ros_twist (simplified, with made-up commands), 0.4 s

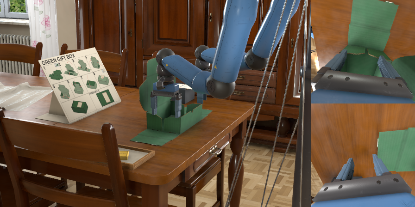R 532 -341 38, 0 0 -100, -27 96 0, 56. L 460 77 83, -1 0 -100, 99 13 -1, 93. Base. Camera -587 1659 636, 55 -79 -26, -82 -57 0

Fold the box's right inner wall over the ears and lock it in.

right_twist: {linear: {x: 0.003, y: 0.010, z: -0.052}, angular: {x: 0.00, y: 0.00, z: 0.00}}
right_gripper: {position: 0.056}
left_twist: {linear: {x: 0.000, y: 0.000, z: 0.000}, angular: {x: 0.00, y: 0.00, z: 0.00}}
left_gripper: {position: 0.094}
cmd_vel: {linear: {x: 0.000, y: 0.000}, angular: {z: 0.000}}
